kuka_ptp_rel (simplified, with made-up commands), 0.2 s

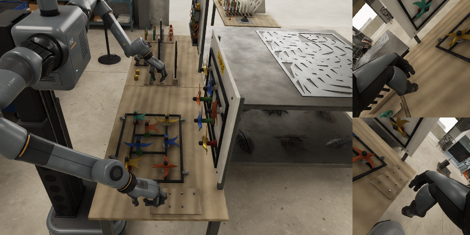R joints -29 94 -20 114 30 -11 53, 420 -441 133, 0 1 -100, 99 17 0, 59, tips 16 9 124, 27 85 125, 6 85 124, -13 40 66. L joints -22 97 -30 118 3 -13 81, 414 400 135, 1 1 -100, -99 17 0, 26, tips 16 -26 124, 25 -68 125, 6 -68 124, -13 -40 66. Torso joints 774. Base. Camera 485 -966 913, 3 79 -62, 100 -1 4

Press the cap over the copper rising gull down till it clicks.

END
